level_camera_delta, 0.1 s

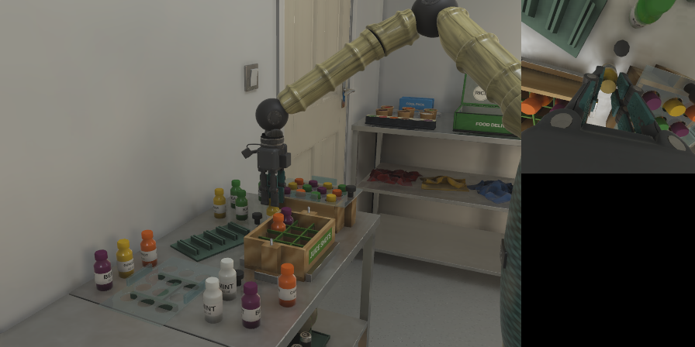R 28 486 1320, 0 100 0, 47 0 89, 23. Base. Camera 1399, 0 30 95, 100 1 0

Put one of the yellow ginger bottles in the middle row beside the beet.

R499490500500500500496 B500500500
